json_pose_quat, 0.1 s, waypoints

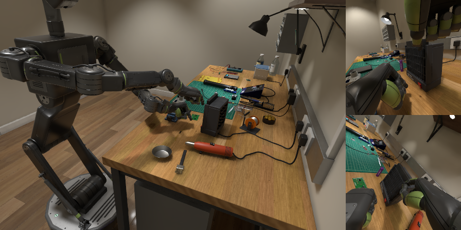R 633 177 150, 22 18 -96, 74 61 28, 0, tips 33 78 95, 27 97 125, 6 40 64, -10 37 59, -22 37 54. L 604 230 54, 68 14 -72, -27 -87 -42, 0, tips 21 -44 80, 17 -47 124, 6 -44 75, -10 -40 67, -22 -39 60. Camera 878 -694 575, -33 82 -47, 92 40 4
{"right": {"position": [0.633, 0.177, 0.150], "rotation": [0.060, 0.425, 0.894, 0.128], "gripper": 0.000, "thumb": [0.033, 0.078, 0.095], "index": [0.027, 0.097, 0.125], "middle": [0.006, 0.040, 0.064], "ring": [-0.010, 0.037, 0.059], "little": [-0.022, 0.037, 0.054]}, "left": {"position": [0.604, 0.230, 0.054], "rotation": [0.157, -0.904, 0.206, -0.339], "gripper": 0.000, "thumb": [0.021, -0.044, 0.080], "index": [0.017, -0.047, 0.124], "middle": [0.006, -0.044, 0.075], "ring": [-0.010, -0.040, 0.067], "little": [-0.022, -0.039, 0.060]}}

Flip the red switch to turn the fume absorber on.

{"right": {"position": [0.632, 0.176, 0.153], "rotation": [0.060, 0.426, 0.894, 0.124], "index": [0.028, 0.107, 0.122]}, "left": {"rotation": [0.159, -0.903, 0.209, -0.339], "index": [0.018, -0.047, 0.125], "middle": [0.006, -0.044, 0.074]}}
